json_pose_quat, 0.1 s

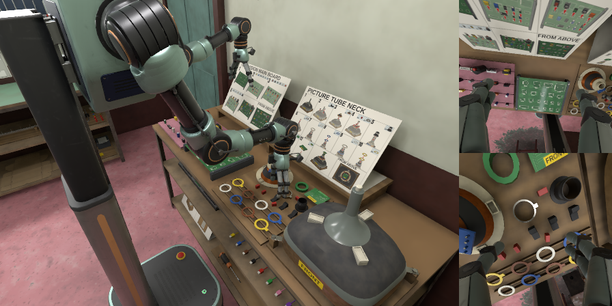R 478 -211 78, -13 -6 -99, -45 -89 12, 99, tips 0 -60 146, 12 57 147, -12 56 147. L 657 238 338, 0 0 -100, 0 -100 0, 126, tips 0 75 145, 12 -74 147, -12 -74 147. Base. Camera -100 -751 760, 46 69 -56, 81 -58 -4
{"right": {"position": [0.478, -0.211, 0.078], "rotation": [0.046, 0.969, -0.235, -0.057], "gripper": 0.099, "thumb": [0.000, -0.060, 0.146], "index": [0.012, 0.057, 0.147], "middle": [-0.012, 0.056, 0.147]}, "left": {"position": [0.657, 0.238, 0.338], "rotation": [0.001, -1.000, 0.000, 0.001], "gripper": 0.126, "thumb": [0.000, 0.075, 0.145], "index": [0.012, -0.074, 0.147], "middle": [-0.012, -0.074, 0.147]}, "base": [0.000, 0.000, 0.000]}

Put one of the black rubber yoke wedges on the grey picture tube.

{"right": {"position": [0.478, -0.210, 0.065], "rotation": [0.045, 0.969, -0.235, -0.054], "gripper": 0.085, "thumb": [0.000, -0.055, 0.146], "index": [0.012, 0.046, 0.147], "middle": [-0.012, 0.044, 0.147]}, "left": {"position": [0.657, 0.238, 0.339], "rotation": [0.000, -1.000, 0.000, 0.001]}, "base": [0.000, 0.000, -0.001]}
